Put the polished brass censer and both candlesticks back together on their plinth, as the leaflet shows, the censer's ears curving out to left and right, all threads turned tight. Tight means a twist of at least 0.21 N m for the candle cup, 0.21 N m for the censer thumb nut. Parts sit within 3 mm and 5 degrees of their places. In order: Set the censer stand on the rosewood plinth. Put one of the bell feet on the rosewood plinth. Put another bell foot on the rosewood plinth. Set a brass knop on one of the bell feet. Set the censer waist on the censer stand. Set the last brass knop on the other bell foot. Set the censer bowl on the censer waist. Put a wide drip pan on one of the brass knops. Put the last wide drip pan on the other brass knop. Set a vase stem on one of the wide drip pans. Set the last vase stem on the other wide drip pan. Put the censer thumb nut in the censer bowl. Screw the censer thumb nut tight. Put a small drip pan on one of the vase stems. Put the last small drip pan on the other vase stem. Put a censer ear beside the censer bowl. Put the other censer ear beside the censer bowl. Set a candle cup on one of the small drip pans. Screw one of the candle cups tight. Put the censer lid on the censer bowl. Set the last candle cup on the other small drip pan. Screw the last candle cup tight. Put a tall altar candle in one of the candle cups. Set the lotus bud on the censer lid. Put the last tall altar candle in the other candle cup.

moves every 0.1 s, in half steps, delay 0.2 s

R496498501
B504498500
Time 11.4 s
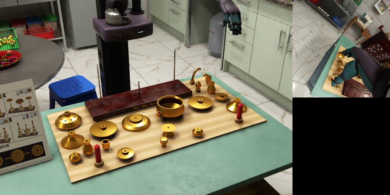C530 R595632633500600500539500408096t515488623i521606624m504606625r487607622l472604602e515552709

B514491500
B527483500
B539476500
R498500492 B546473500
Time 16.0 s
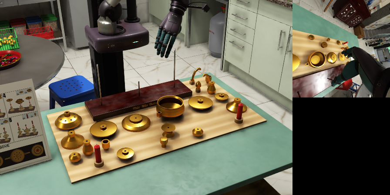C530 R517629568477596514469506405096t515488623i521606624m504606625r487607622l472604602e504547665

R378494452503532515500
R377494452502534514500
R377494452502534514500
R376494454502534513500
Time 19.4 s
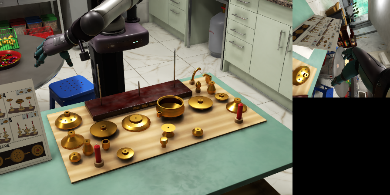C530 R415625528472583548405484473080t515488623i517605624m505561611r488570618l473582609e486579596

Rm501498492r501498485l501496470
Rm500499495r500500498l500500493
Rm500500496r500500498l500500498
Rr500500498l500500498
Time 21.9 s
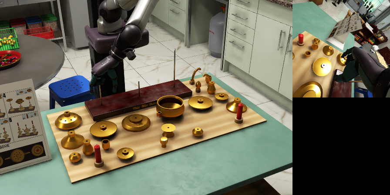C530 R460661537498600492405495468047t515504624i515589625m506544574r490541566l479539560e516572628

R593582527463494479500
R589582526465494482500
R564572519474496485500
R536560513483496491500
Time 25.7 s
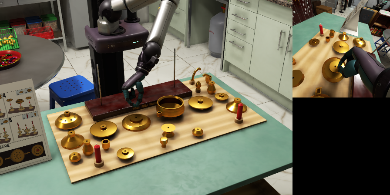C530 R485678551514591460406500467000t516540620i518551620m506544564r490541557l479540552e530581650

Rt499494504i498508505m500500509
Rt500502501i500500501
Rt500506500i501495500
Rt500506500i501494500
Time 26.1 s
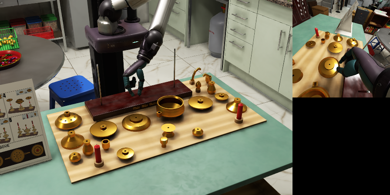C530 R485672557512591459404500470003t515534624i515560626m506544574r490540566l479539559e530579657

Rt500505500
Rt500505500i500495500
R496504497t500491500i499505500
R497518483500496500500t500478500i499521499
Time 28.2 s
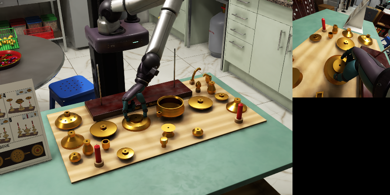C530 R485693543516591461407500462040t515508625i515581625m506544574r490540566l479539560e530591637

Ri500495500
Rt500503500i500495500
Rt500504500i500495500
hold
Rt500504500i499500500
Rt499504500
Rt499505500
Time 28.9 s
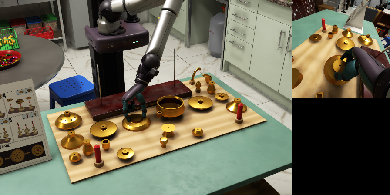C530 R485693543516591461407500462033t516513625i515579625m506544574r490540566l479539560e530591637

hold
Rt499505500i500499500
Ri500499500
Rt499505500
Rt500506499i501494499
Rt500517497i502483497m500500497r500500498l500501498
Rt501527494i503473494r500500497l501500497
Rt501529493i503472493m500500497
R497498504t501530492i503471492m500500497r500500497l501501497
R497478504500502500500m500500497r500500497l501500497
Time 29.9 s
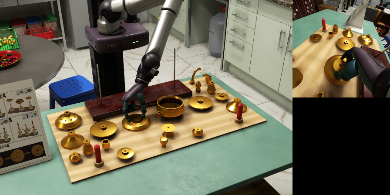C530 R485693543516591461407500462028t516517625i515577625m506544572r491540564l479539557e530591637

R498454510m500500497
R500420524498506500500m500500497r499500497l500500498
R502402545500510500500
R502396569500514500500m500500497r500501497l500501498
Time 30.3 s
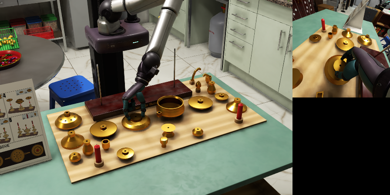C530 R485689544516591461407500463028t514517624i514576625m506544568r491540560l480539554e530587641

R503402588500514500500
R503410598500514500500t504529492m500500497r500501498l500501498
R503416600500514500500
R505420600500516500500
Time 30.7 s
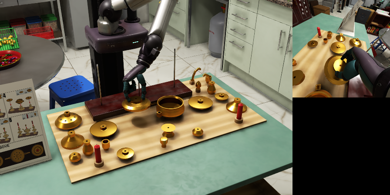C530 R485671556513591460404500471028t514517625i514576625m506544565r491541558l479540552e530577661

R504428602500516500500m500501499r500501499l500501499
R505460609500516500500
R504498606500514500500
R502528582500510500500r499502499
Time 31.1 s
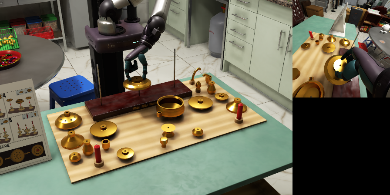C530 R486658574509591459402500480028t515517624i514576625m506544563r490541556l478541551e527574684

R500538549500506500500
R498528520
R499514506
hold
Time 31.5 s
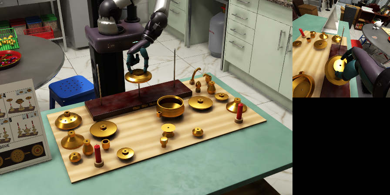C530 R487663587506590458401500485028t515517624i514576625m506545563r490543556l478542551e527578693

hold
hold
hold
R498500502
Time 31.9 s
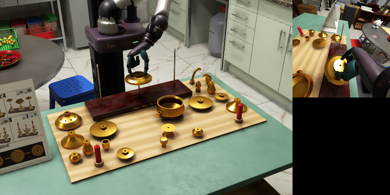C530 R487664588506591458401500486028t515517624i514576625m506545563r490543556l478542550e527578693

R498504502
R498508502
R496508501
R496508501
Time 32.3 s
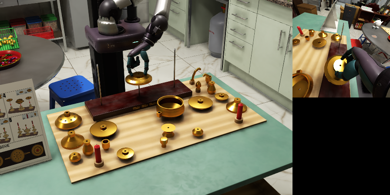C530 R487665588506591458401500486028t515517624i514576625m506545563r490543556l478542550e527579692

R496508501
R498506502
R498506502
R498506502
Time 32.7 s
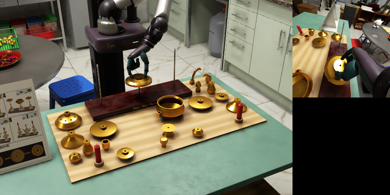C530 R487667588506591458401500486028t515517624i514576625m506545563r490543556l478542550e528580691

R498506502
R498506502
R498506502
R498506502
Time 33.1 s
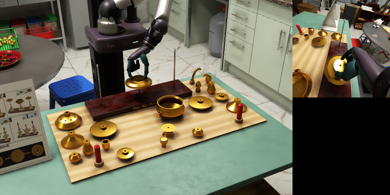C530 R487669588506591458401500486028t515517624i514576625m506545563r490543556l478542550e529581691

hold
hold
hold
R496522501
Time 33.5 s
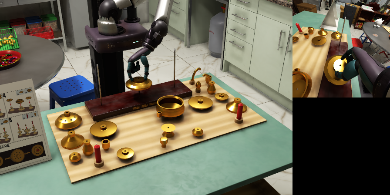C530 R487671587506591458401500486028t515517624i514576625m506545563r490543556l478542550e529582690

R496546501
R496566501
R498566502
R497550504
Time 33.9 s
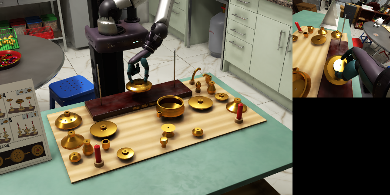C530 R487676587506591458401500486028t515517624i514576625m506545563r490543556l478542550e532586687

R497530504
R497512504
hold
R498498502
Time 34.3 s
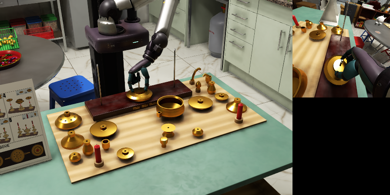C530 R487685587506591458401500486028t516517624i514576625m506545563r490543556l478542550e534590685

hold
hold
R498496502
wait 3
R498500502t501518497i502482497
R498496502500502500500t500503500i500497500
R497476506t500498500i500502500
R497450506500500500500t500496500i500504500
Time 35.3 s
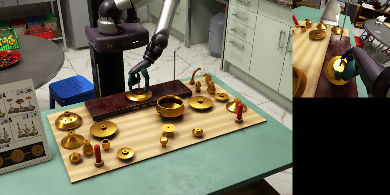C530 R487686588506591458401500486029t516517625i514577625m506545563r490543556l478542550e534590685

R500422486500494498500t500491500i500508500m500500502r500499501l500499501
R508408457500488498500i501507500m500499506r500499502l501497503
R522408435500486500500t500495500r500498506l500499504
R540416426500484500500m500500506r500499504l500499504
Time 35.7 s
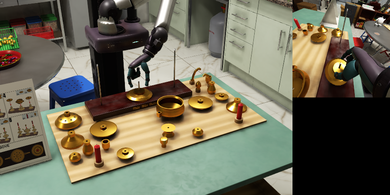C530 R488674585508591459401501483040t516509625i514584625m506544565r490542557l478540551e531582686

R569442433498482500500m500500506r500499507l500500506
R593470445498482500500t500501500
R611496461498482500500t499501500r500499505
R619510468498484500500r500500502
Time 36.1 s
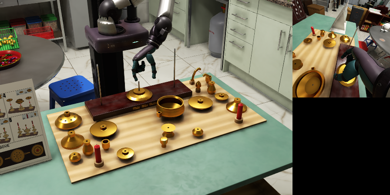C530 R499663573512591460404501473041t516508625i515585625m506544573r490541564l478539558e529578683

R621518473500484500500m500500501l501500501
R620522475500484500500
R620522477500484500500
R620522477500484500500
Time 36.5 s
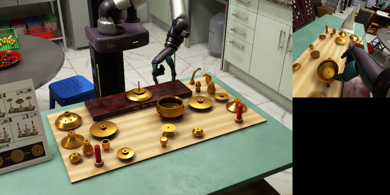C530 R521665568515591461407500463041t515509625i515585625m506544574r490541566l479539559e533585681

R620520475500484498500
R620520475500484498500
R620520478500484498500
R620520485498484500500
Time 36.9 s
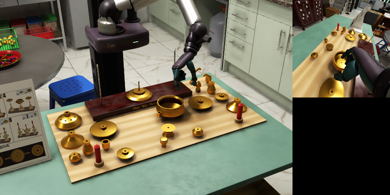C530 R543669563519591462411500455041t515509625i515585625m506544574r490541566l479539560e536592677

R621520493498484500500
R621522503500484498500
R619522515500484498500
R618522523500484498500
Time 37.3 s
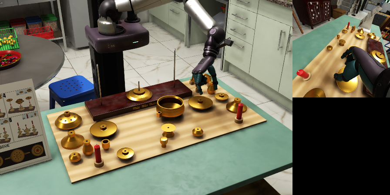C530 R566673561522591464416500446041t515509625i515585625m506544574r490541566l479539560e538600672

R616522531500484498500
R608524531500484500500
R581530526
R548534517500492500500
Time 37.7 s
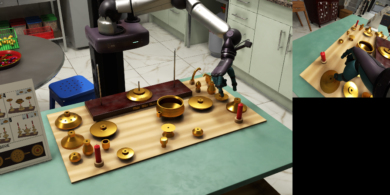C530 R585677565525591466420500440041t515509625i515585625m506544574r490541566l479539560e539606669

R519524507
R505512505500498498500
R500500502
hold
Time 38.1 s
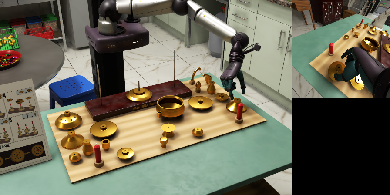C530 R594683568527591467423500436041t515509625i515585625m506544574r490541566l479539560e540612665

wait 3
R496514501t500503500i500494501
R496528501
R496536501t500504500i500495500
R496530499t500503500i500495500
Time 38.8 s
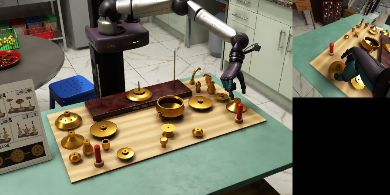C530 R594684568527591468423500436038t515510625i515582626m506544574r490541566l479539560e540614665

R496518499t500503500i500495500
Rt500503500i500495500
Rt500504500i500494500
Rt500504500i500494500
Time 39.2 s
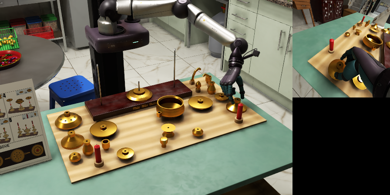C530 R594689568527591468423500436031t515513625i515576626m506544574r490541566l479539560e540616665

Rt500505500i500494500
Rt500505500i500494500
Rt500505500i500494500
Rt500505500i500494500
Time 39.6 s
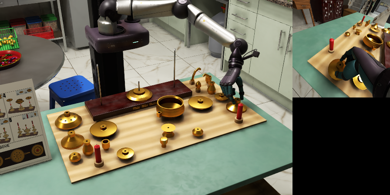C530 R593690568527591468423500436023t515518625i515569626m506544574r490541566l479539560e540616665

Rt500505500i500494500
Rt500505500i500498500
Rt500506500i500499499
Rt500506500
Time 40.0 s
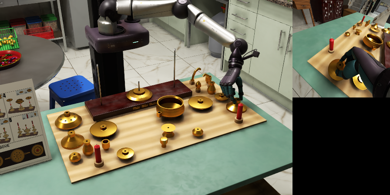C530 R593689568527591467423500436015t515524625i515564626m506544574r490541566l479539560e540616664

Rt500505499i501491498
Rt501511497i503482496m500500497r500500498l500500498
R496498501t502518494i504475492r500500497
Rt502520493m500500497l501500497
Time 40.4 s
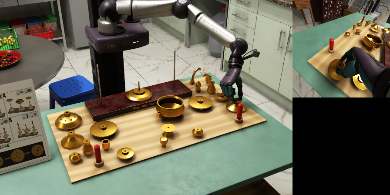C530 R594689568527591468423500436012t515527625i515565626m506544574r490541566l479539560e540616664

Rt502522493i503477491m500500497r500500497l501501497e499492494
Rm500500497r500500497e498478486
Rm500500497l500500498e499466473
Rm500500497r500500497l500500498e497464471
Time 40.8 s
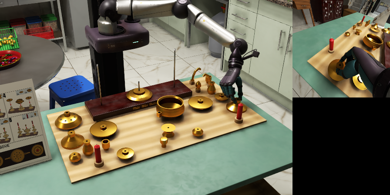C530 R593690568527591467423500436011t515527624i515562626m507544570r490540562l479540556e540615664

Re494460464
Rm500500497r500501497l500501498e492462464
R498492502e491464468
R495472503m500500497r500501498l500501498e492464486
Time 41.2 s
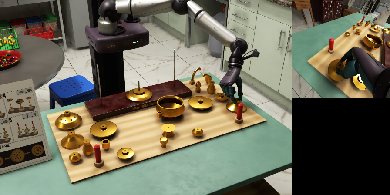C530 R593690568527591467423500436011t515527624i515562626m507544567r490540559l479540554e539607658

R489444506e491450506
R473414514e487426528
R459396523m500501498r500501499l500501499e479404539
R450388530500498500500e470392541
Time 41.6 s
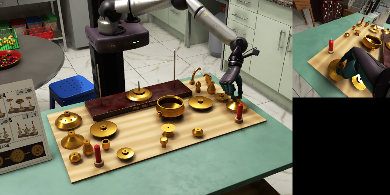C530 R593686568527591468423500436011t514526624i515562626m507544564r490541557l478541552e538602657

R445386533e462392542
R441390536500498500500
R435396537
R426402542500498500500
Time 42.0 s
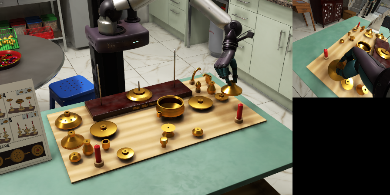C530 R584665573528591468424500435012t514526624i515562626m507545562r490542556l478542551e531578667

R421410545
R414418550
R409428553500498502500
R405436554
